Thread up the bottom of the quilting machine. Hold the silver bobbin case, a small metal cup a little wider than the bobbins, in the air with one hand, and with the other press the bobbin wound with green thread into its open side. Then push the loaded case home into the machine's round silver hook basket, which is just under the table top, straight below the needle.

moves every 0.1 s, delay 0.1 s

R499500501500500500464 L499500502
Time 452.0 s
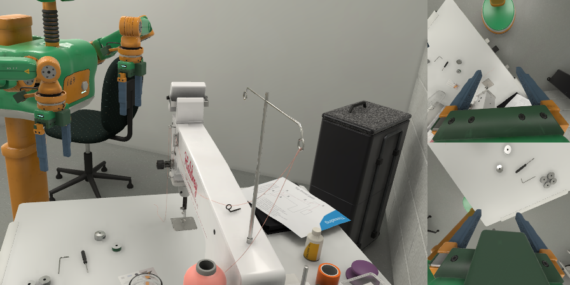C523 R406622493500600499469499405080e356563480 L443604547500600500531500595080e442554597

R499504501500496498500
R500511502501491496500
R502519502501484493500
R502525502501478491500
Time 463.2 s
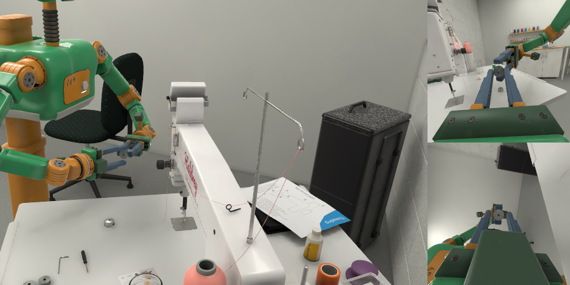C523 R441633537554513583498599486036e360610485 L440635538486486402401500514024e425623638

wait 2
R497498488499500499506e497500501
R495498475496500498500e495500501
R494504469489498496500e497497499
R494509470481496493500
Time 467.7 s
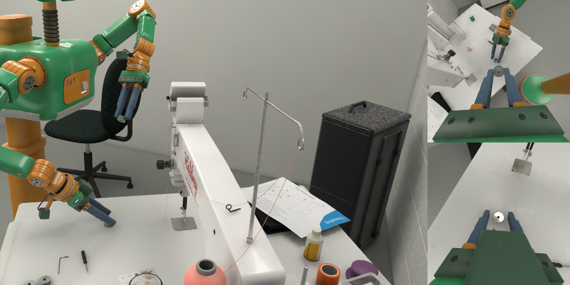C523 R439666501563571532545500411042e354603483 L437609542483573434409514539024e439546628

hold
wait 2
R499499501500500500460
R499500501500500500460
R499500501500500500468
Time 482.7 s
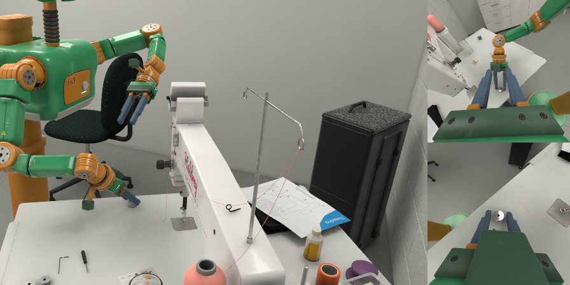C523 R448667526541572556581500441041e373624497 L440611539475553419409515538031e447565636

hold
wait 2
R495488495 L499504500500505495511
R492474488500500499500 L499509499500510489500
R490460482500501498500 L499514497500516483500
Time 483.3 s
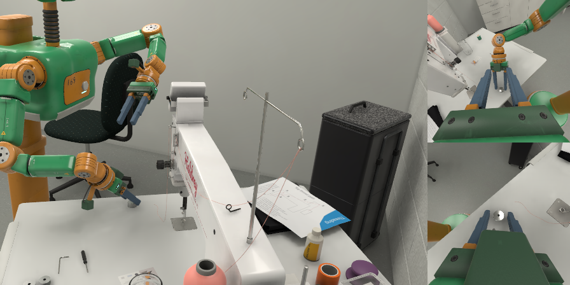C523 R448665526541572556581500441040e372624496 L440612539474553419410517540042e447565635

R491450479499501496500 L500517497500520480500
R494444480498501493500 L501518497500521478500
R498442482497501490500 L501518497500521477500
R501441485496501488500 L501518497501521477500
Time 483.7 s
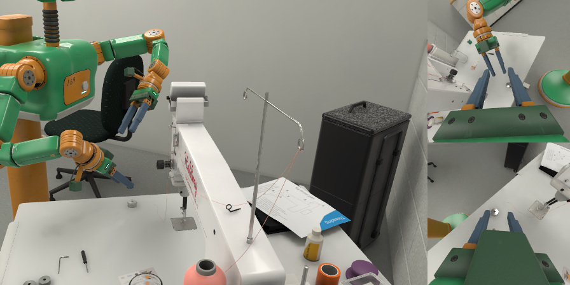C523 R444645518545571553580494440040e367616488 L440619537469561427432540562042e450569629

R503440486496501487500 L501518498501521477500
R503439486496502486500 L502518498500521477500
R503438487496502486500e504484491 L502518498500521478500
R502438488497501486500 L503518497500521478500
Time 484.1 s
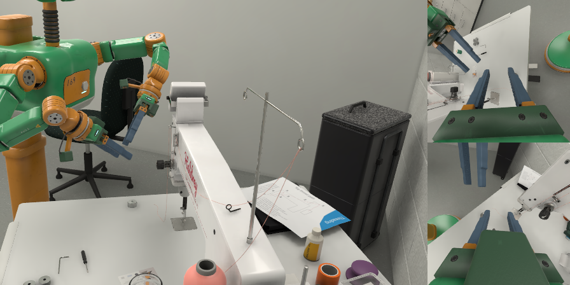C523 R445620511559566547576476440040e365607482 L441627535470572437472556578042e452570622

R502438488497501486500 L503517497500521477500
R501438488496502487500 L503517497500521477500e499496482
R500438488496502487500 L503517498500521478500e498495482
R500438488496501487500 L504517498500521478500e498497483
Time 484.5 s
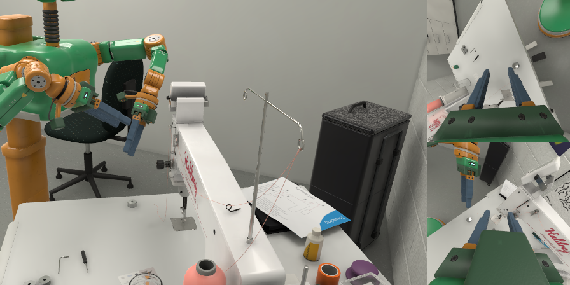C523 R445595505571556542568458440040e367598478 L443635533477581446517558579042e452570614

R499438489496501487500 L504517497500521477500e497497482
R498438490496502487500 L504516497500520478500e497498483
R498439491496502487500 L504516497500520478500e497500484
R498444493496501488500 L504516497500520478500e496499483
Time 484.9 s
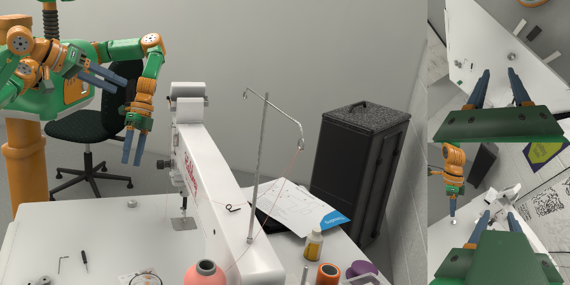C523 R444569500581546537559444442040e369585476 L445642531488587451558546567042e451569607

R498452494496501490500 L504516496500521478500e494496481
R498464496498501493500 L504516495500521478500e493497480
R498474498499501495500 L504517495500521478500e495505482
R498486500499501496500 L503522494500518480500e499518487
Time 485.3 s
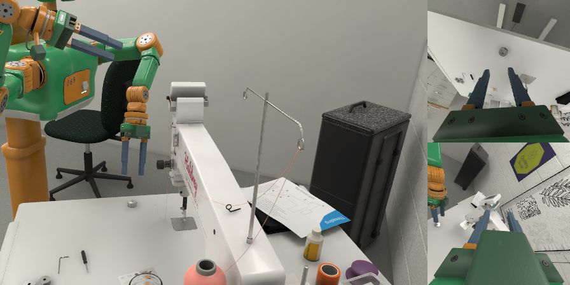C523 R443550497587536534550434444040e378577476 L447650529502588453587522544042e449568600

R499494501 L504526493500514484500e499524487
L503523493500508491500e498523488
L502517496e500519496
L501509499
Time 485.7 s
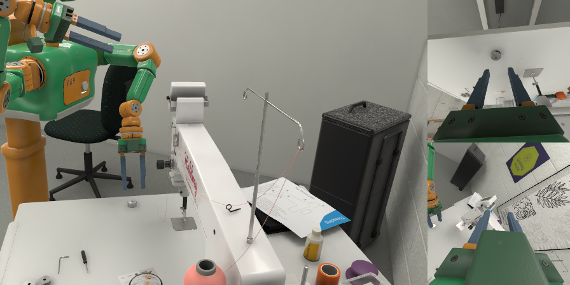C523 R443546496588534533547432444040e379575476 L448660526512587452597501524042e448576594

L500503501
hold
hold
hold
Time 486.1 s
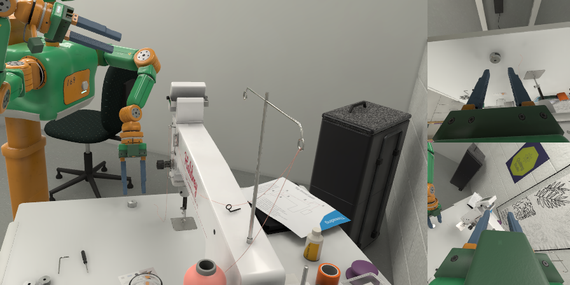C523 R443546496588533533547432444040e378575476 L448662525512587451597500524042e448579594

L497503501
L496508501500500499500
L495513501
L495515502
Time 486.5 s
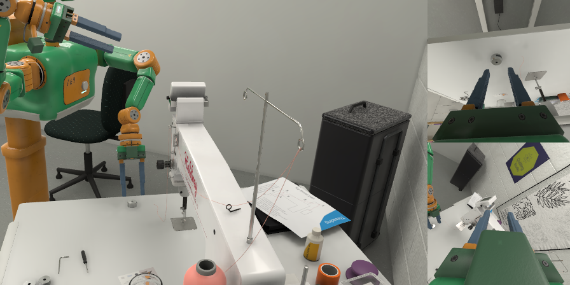C523 R443546496588533533547432444040e378575476 L447665525512587452597500524042e448580594

L497512502
L499507501
hold
L499501502
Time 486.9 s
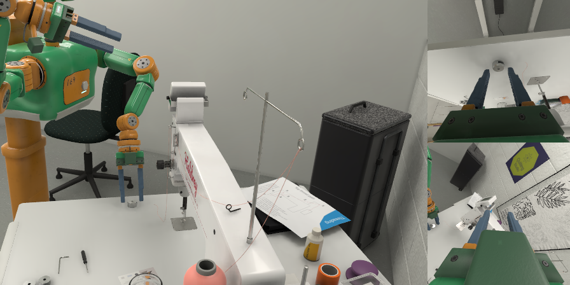C523 R443546496588533533547432444040e378575476 L447669525513587452597500524042e447585593

L499500502
hold
hold
L499500501500500500460
L499500501500500500460
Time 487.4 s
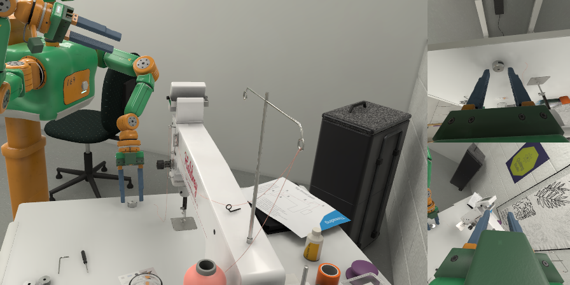C523 R443546496588533533547432444040e378575476 L447669525513587452597500524042e447585593

L499500501500500500460
L499500501500500500490
L499500502500500500490
L499500502500500500490
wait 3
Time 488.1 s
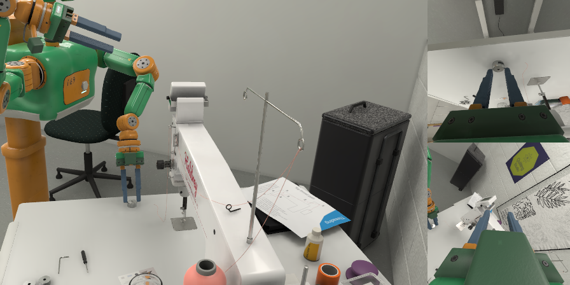C523 R443546496588533533547432444040e378575476 L447669525512587452597500524027e447585593

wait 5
L498486504
L496471505498500501500
L490459500492501505500
L484456492486502509500
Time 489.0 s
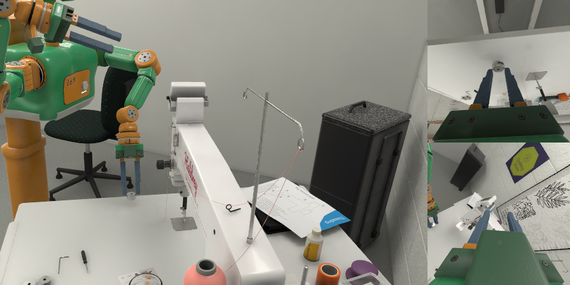C523 R443546496588533533547432444040e378575476 L446661526511586450597501524027e449581595

L480463484481502512500
L480473479477502513500
L485477480475502513500
L491475484475500512500
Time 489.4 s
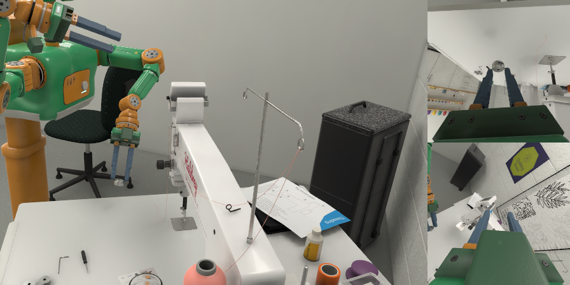C523 R443546496588533533547432444040e378575476 L438647519496569428595524518027e452581605

L498472488474498511500
L504471493474497509500e489548530
L511471500474495507500
L518471506474492505500
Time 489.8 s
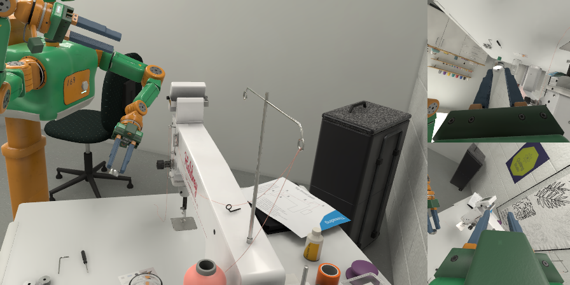C523 R443546496588533533547432444040e379575476 L438635514491537408590543508027e450598617

L523472513474490503500
L528475520475488502500
L532478529476486500500e472527524
L534480537477485498500
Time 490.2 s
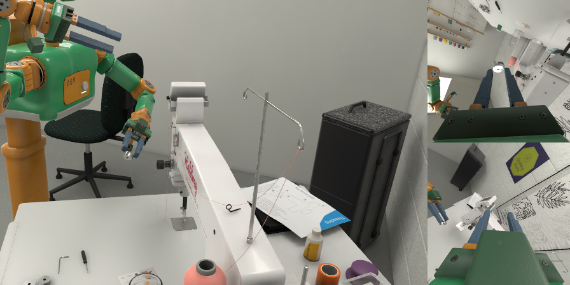C523 R443546496588533534547432444040e379575476 L449623520504501400587549504027e440614629

L535483545478483496500
L532486552479482494500
L529488558481481492500
L524490559484481491500
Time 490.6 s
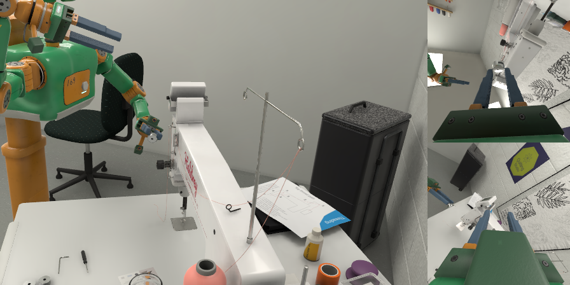C523 R443546496588533534547432444040e379575476 L463617540527471408589545511027e429620639

L517493548488485493500
L510495533491490495500
L505497517495495497500
L502499506498498499500
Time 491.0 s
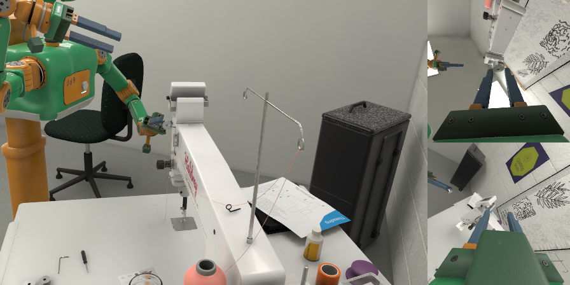C523 R443546497588533533547432444040e379576476 L469614558539455420590539521027e422621646

hold
hold
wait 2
R499501502 L499501501
R499504501e500503500 L499504501e501504499
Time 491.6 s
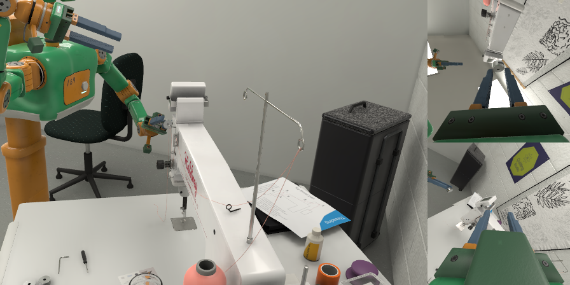C523 R443546496588533533547432444040e379576476 L470614558540454421589539522027e422621646

R499507501e501507500 L499507501e501508499
R499511501e501511500 L500511501e500512499
R499515502e501515500 L500515501e500516499
R499520501e500519500 L499519501e501519499
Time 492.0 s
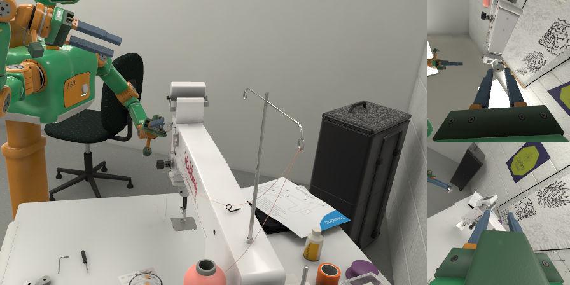C523 R443549496588533533547432444040e378579476 L470617558540454421589539522027e422624646

R499523501e499522500 L499522501e501521499
R499526501e497524499 L499526501e500523497
R499523501e499522500 L499523500e500522498
R499521501e500520500 L499521500e501521499
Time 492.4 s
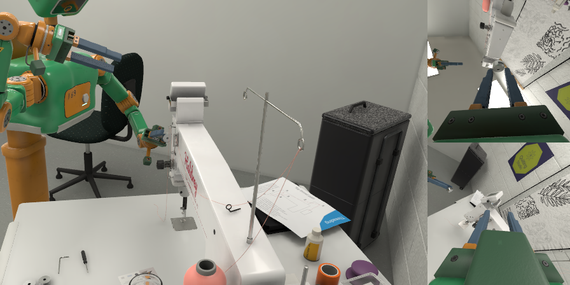C523 R443559496588534533547432444040e377588476 L470627558539454421589539522027e422633645

R499520502e501520500 L499520501e501521500
R499520502e501520500 L499520502e500521500
R499521501e501520500 L500520501e500521499
R499520501e501520500 L500520501e501520499
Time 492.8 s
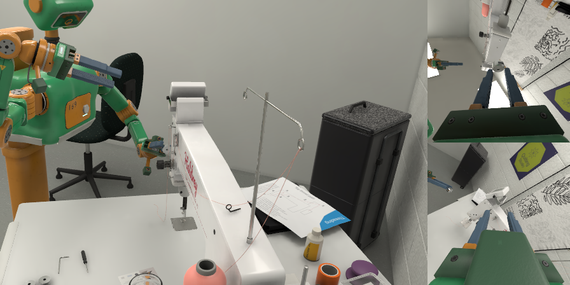C523 R443568497588533533547432444040e377597476 L470636558540454421589539522027e422642645

R499520501e500520500 L499521501e501520499
R499520501e500519500 L499520501e500520500
R499520501e501519500 L499519501e500521500
R499521502e501520500 L499520501e500521500
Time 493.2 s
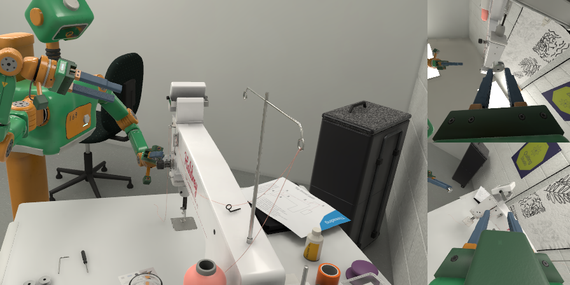C523 R443577496588533533547432444040e377606476 L470645558540454421589539522027e422651645

R500520502e501520500 L499521501e501521499
R499519501e502519500 L500520500e501521499
R499519501e502519500 L500519500e501521500
R499521501e501521500 L499520501e500521500
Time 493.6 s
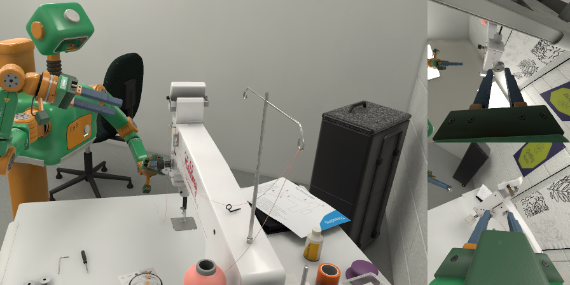C523 R443586497588534533547432444040e377615476 L470654558540454421589539522027e422660645

R499521501e501521500 L499520501e500521500
R499521501e500521500 L499521501e500521499
R499520501e501520500 L499520501e500521500
R499520501e501520500 L500520501e500521500
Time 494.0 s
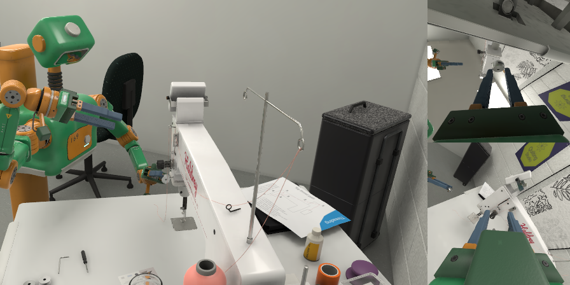C523 R443595497588533533547432444040e377624476 L470663558540454421589539522027e422669645

R500521501e501520500 L500521501e501521500
R500521501e501520500 L499521501e501521500
R499521501e500521500 L499522501e500522499
R499520501e501520500 L500520501e500521499
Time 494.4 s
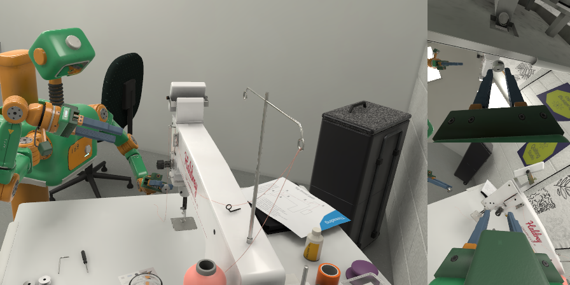C523 R443604496588533533547432444040e377633476 L470672558540454421589539522027e422678645

R499520501e501520500 L500520500e500520499
R499520501e500519500 L499519500e501520500
R499521501e500520500 L499520501e500521500
R499520501e501520500 L499520501e500521500
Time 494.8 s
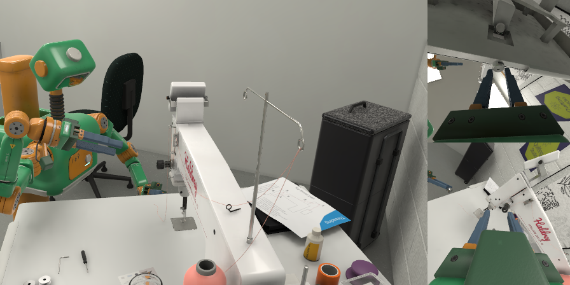C523 R443613496588534533547432444040e377642476 L470681558540454421589539522027e422687645

R499519501e502519500 L500520501e500521500
R499517501e504517501 L500517501e501520501
R500513501e505514501 L499513501e501517502
R500509501e503509501 L499509501e500512501
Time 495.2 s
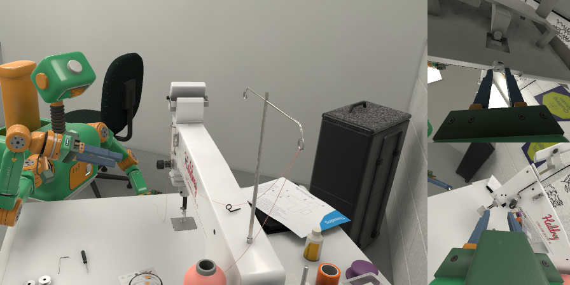C523 R443621496588534533547432444040e378650476 L470689558540454421589539522027e422695645

R499505502e501505500 L499505501e500506500
hold
hold
hold
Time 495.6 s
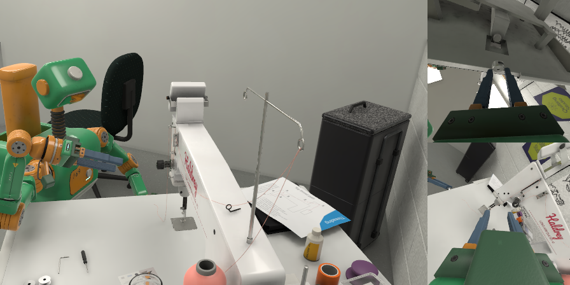C523 R443624497588533533547432444040e379653476 L469691558540454421589539522027e422699646

hold
L503495492
L507490481
L511490470
L513493461
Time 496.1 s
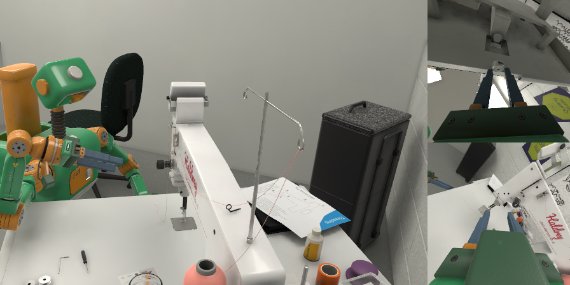C523 R443624497588533533547432444040e379653476 L471689554539453421590539522027e423699643

L513495457
L513497456
L513498456
L513496457
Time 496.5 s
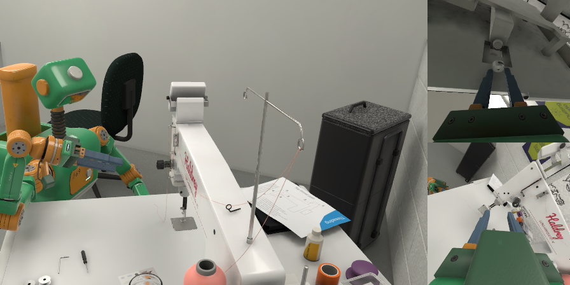C523 R443624496588534533547432444040e379653476 L477687537539453421590539521027e429703627

L512491463
L511486472
L508487482
L505490489
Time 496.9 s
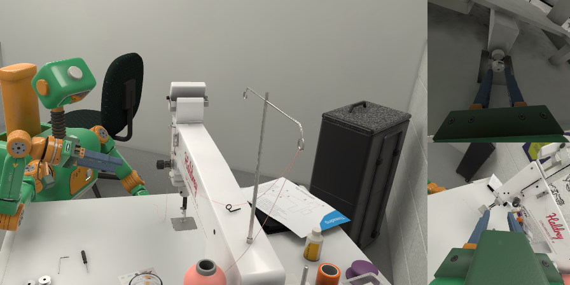C523 R443624496588533533547432444040e379653476 L483683521539453421590539522027e434700611

hold
hold
L500499501
L500499501
